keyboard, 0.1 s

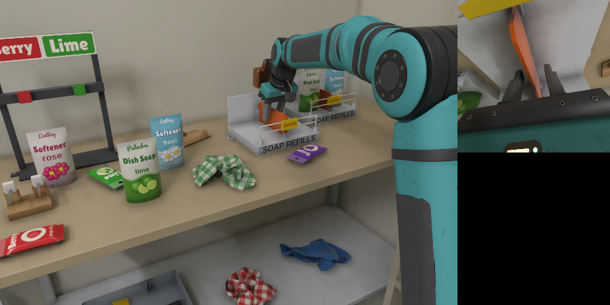R 132 384 1074, -15 94 31, -90 0 -44, 38. Base. Camera 457, -1 43 90, 100 2 0

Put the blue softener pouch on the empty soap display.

> r13
